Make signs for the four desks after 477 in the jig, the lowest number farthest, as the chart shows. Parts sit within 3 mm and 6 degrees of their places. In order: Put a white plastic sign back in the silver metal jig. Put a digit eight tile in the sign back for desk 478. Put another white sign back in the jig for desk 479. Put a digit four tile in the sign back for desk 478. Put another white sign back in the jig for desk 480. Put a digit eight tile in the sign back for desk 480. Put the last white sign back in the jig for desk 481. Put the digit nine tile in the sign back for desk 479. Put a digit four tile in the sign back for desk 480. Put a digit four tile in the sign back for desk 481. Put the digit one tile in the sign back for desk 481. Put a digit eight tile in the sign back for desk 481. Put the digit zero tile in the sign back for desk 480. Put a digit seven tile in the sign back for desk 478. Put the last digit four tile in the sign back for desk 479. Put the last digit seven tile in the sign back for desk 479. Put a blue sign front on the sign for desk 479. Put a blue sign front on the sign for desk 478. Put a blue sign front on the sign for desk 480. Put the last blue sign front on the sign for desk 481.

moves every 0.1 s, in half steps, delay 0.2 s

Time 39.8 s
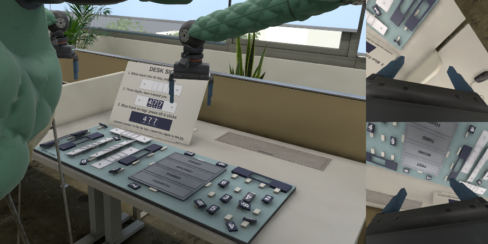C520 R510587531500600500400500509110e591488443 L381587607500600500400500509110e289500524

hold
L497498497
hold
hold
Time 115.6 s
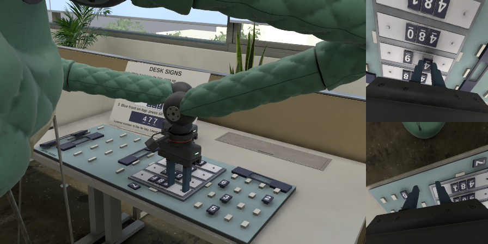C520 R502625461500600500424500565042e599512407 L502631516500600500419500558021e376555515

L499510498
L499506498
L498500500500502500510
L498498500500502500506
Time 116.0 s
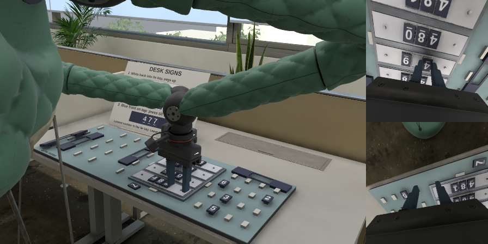C520 R502625461500600500424500565042e599512407 L502635515500600500419500558021e377557514

hold
L499498498
L499494498
L499484498
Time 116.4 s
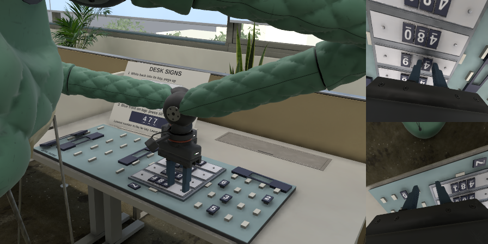C520 R502625461500600500424500565042e599512407 L502635516500600500419500559027e377557514

L494470499500500498524
L480456507
R496498499 L458452518
R483498508 L425460534497500495500e429482525
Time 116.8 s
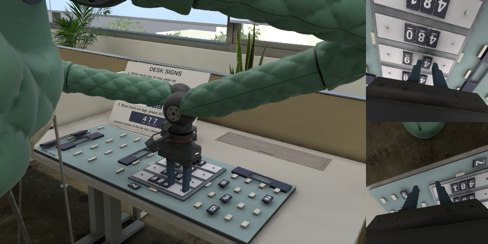C520 R502625461500600500424500565042e599512407 L500631516501600500419501559042e374555516

R466498520 L399472548496500493500e399486524
R435500543 L380486558494500492500e382492517
R412502560 L378494557494500492500e384496509
R403502566 L383500555493500494500e390496503
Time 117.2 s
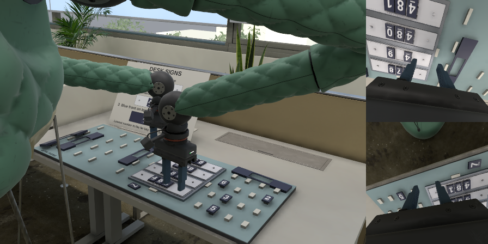C520 R495625466500600500424500565042e596517415 L481624525505600498419505559051e353552521

R403502564502500500500 L382498556493500494500e391494499
R418498555 L387496554496500493500e396492494
R433498543 L383496555496500493500e398492488
R454498527 L383496555496502493500e401490485
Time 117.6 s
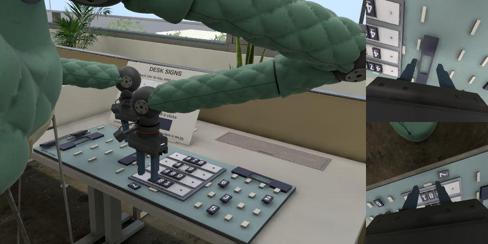C520 R475626481500600500425500566042e587530437 L454625539511599493420513558051e328550521

R471502515 L381498554494500492500e406488482
R486506507 L380500556494500492500
R495504503 L385498555495500495500
R500502498 L382498556495500495500
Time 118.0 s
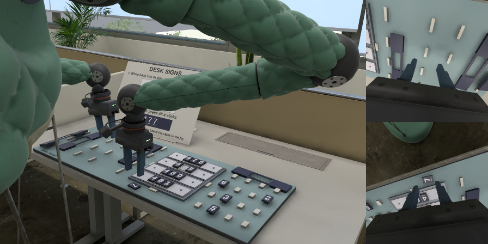C520 R469627484500600500424500566042e582533444 L432625549516598490421519558051e305547517

L385498553494502492500e430486476
R499498498 L383498555494500492500e434484477
L385498555496500493500e440486476
L401498547495500495500e454492478
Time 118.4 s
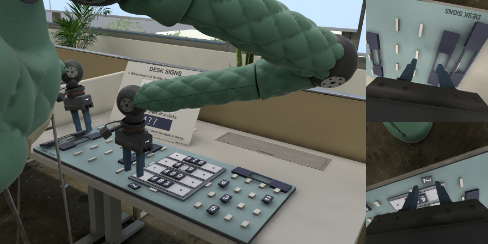C520 R469627484500600500424500566042e582534444 L405625563521597485422526557051e287543511

L418498539497500495500e469494484
L446498523
L465498514499500498500
L486498505
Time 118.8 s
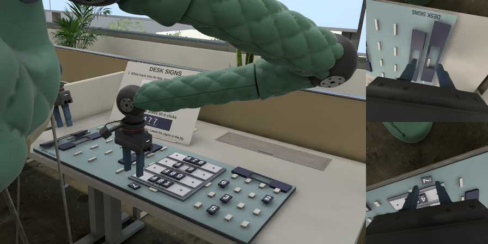C520 R469627484500600500424500566042e582534444 L391625570524596483423529557051e278541506

L494502500
hold
hold
hold
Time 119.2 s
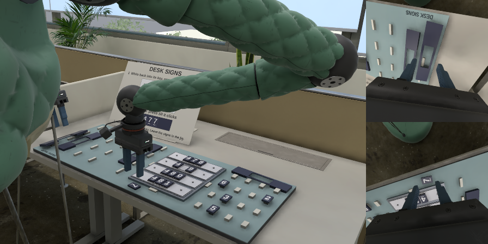C520 R469627484500600500424500566042e582534444 L389626571525595482423530557051e277542506

R499526498500502500500
R499552498
R499554498
R498534500e489514512
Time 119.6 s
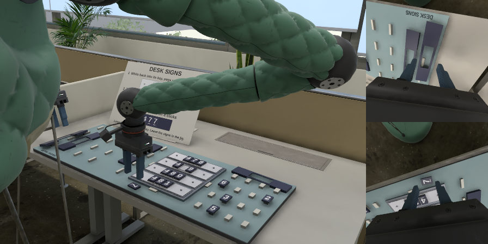C520 R469633484500600500425500566042e581536444 L389626571525595483423530557051e277542506

R500518500500500498500
R499506498
hold
R499498498500500500487
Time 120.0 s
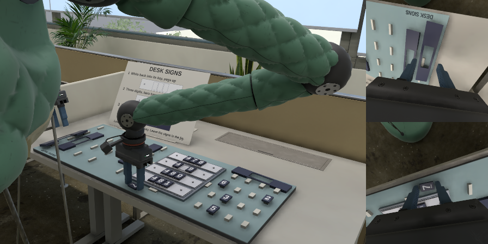C520 R469638484501600500425500566042e580538445 L389626571525595483423530557051e277542506

hold
hold
hold
R498494500
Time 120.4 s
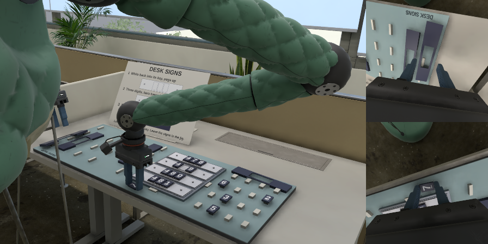C520 R470638484500600500425500566033e580538445 L389626571525595483423530557051e277542506

R498484500
R500470500500498500494
R511458507500484500500
R527452517500466500500
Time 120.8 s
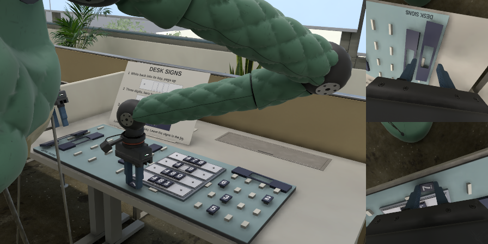C520 R470635484500600500424500565033e581537444 L389626571525595483423530557051e277542506

R547456533500440500500e522440502
R563462545500418500500e523432500
R571474553500408500500e519438497
R571488551499406498500e517450496
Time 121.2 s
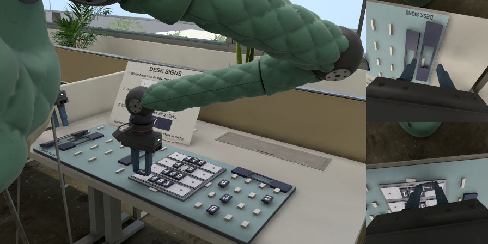C520 R481626492500600500403500523033e586526443 L389626571525595483423530557051e277542506

R570496549500408498500e511460499
R570496551500408500500e508464500
R570498551500410500500e506468501
R561508545500416498500e502480507
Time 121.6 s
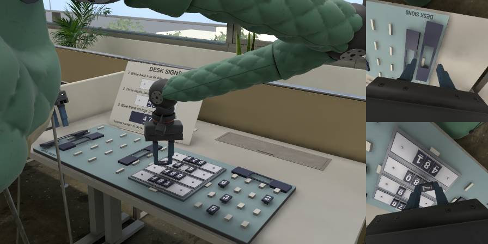C520 R494626502500600500406500465033e589516440 L389626571525595483423530557051e277542506

R552516538500426498500e497492512
R539520526500448500500e494496515
R525516517500468500500e494498515
R510510509500484498500e494504515
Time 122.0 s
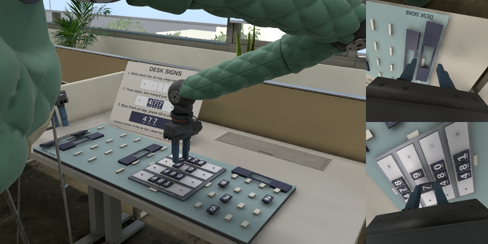C520 R505629510500600500436500423033e590512440 L389626571525595483423530557051e277542506

R502506500
hold
R497498497500500500500
hold
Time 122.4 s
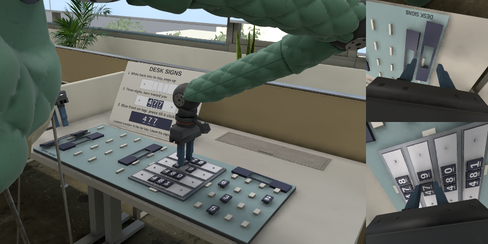C520 R507631512501600500441500419033e590512441 L389626571525595483423530557051e277542506

hold
R500506500502500500500 L508526494501500502500
R500516500 L514552487
R499518498 L514552485
R499512498 L509534490
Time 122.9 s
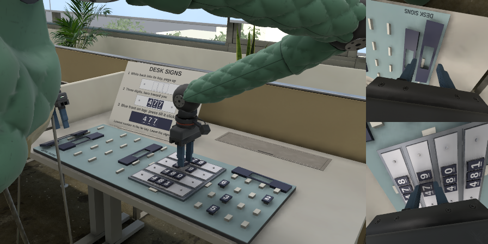C520 R507634512500600500441500419033e590513441 L391633569524596483423529557051e280544506

R499504498 L503514497
R499500498 L499506496
L499500498
R499498498500500500510 L499500498500500500485
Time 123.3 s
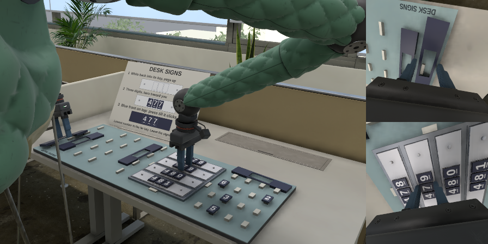C520 R507635512500600500441500419033e589514441 L392636569524596483423529557051e281547505

R499498498500500500506
hold
hold
R498496500 L499494498
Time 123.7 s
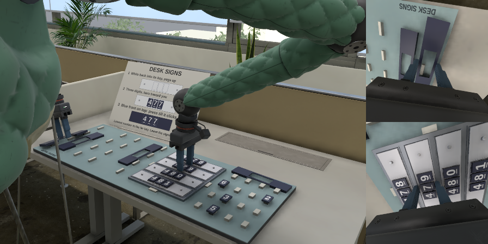C520 R507635512500600500441500419039e589514441 L392636569524596483423529557042e281547505

R498484500 L496484501500500500493
R500470498500500500512 L496470501500500500504e504486509
R514456493 L510458492502506500500
R534452490 L534452480501516502500
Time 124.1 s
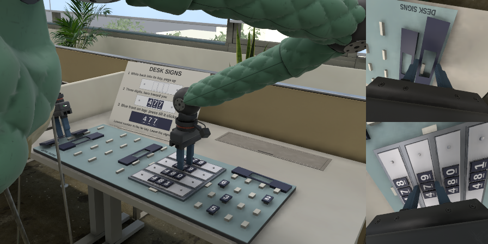C520 R507633512500600500441500419039e590513440 L392634569524596483423529557042e281546506

R566464486500502500500 L572462461503530505500
R594480481500504500500 L605472446505540505500e582502544
R609494478500504500500 L621486438507546506500e599504548
R609498478500504500500 L616494441507546506500e604506543
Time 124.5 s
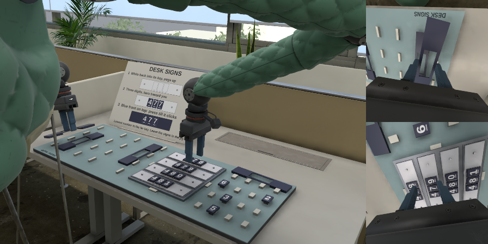C520 R520626509500600500440500420051e595507428 L406626562518597481435526571042e289543511

R611496479 L619498438507548504500e611508541
R607494478500504500500 L617498439507546504500e615508536
R607496478 L617498437508546502500e620508531
R603496477500504498500 L617494439510546502500e621504527
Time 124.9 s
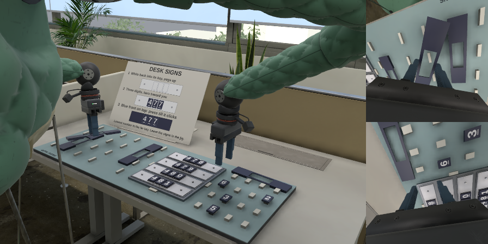C520 R546626504499600500438500422051e599502413 L434626548506598482465519592042e309544520

R592496480 L617496437510546502500e626504522
R574496484 L619498438510546501500e630504517
R548498492500502500500 L616498441508546500500e628502510
R529500493 L619498440509548498500e631500505
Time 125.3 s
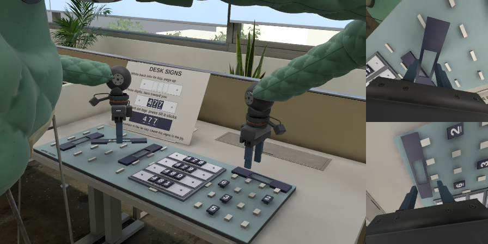C520 R564626501500600500437500422051e601499403 L459626536500599488497512599042e333544524

R511502497 L619496438509546498500e632500499
R500502498 L614496441509544498500e630498492
L618496435509546496500e630498486
L615496439509546496500e627496479
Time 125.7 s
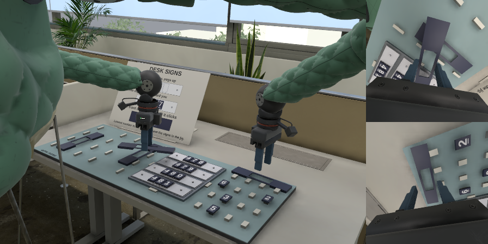C520 R567627500500600500436500423051e601499402 L481627525498600493527507596042e358543525

L601506445507540496500e614504474
L579514458505532497500e592508472
L553520470503522497500
L531514483503512497500
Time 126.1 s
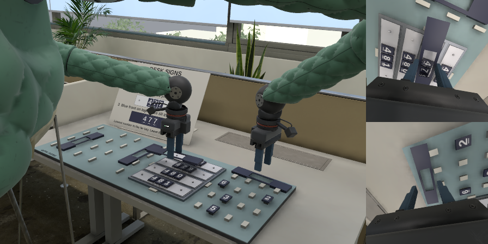C520 R567627500500600500436500423051e601499402 L504629513499600499555501583042e380543521

L510508492502506499500
L501504496
hold
hold
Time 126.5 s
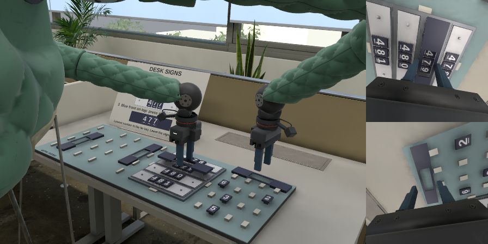C520 R567627501500600500436500423051e601499402 L507631512499600500559500581042e384544519

hold
L500506498499500498500
L500514498
L498514500
L498508500
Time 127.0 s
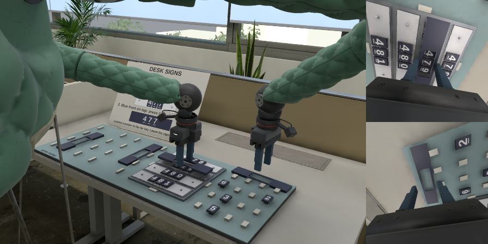C520 R567627500500600500436500423051e601499402 L507633512500600500559500581042e384545518

L498504500
L499502498500500500510
L499498498500500500506
hold
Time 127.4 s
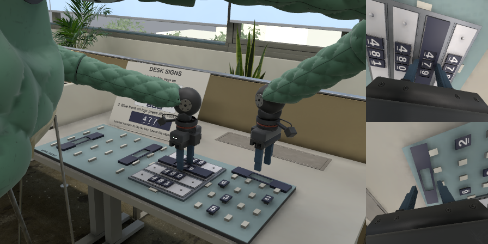C520 R567627500500600500436500423051e601499402 L507635512500600499559500581042e384546517

hold
L496494499
L496482499
L498472500
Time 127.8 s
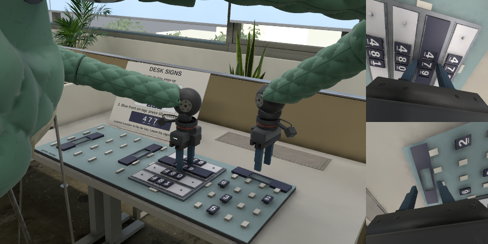C520 R567627500500600500436500423051e601499402 L507635512500600499559500581048e384546517

L499474498
L499486498500500500480
L499496498
L499502498
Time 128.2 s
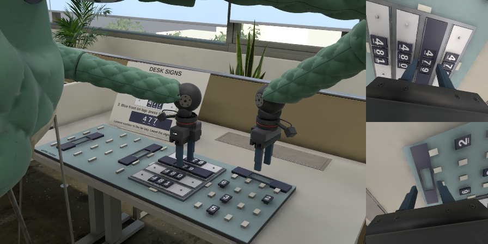C520 R567627500500600500436500423051e601499402 L507631512500600500559500581040e384545518

L499508498
L499510498
L497510497
L496510499
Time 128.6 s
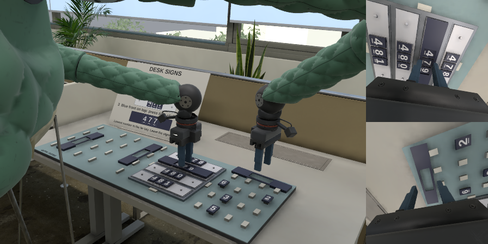C520 R567627500500600500436500423051e601499402 L507633512500600499559500581028e384546518

L498514500
L498522500
L496530499e518514488
L498534500
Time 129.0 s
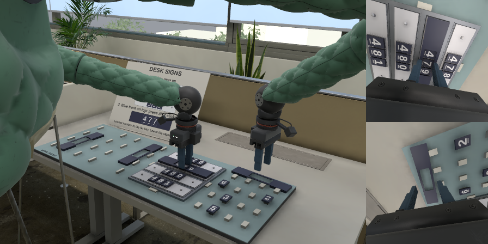C520 R567627500500600500436500423051e601499402 L507634511500600500559500581028e384546517

L498536500
hold
hold
hold
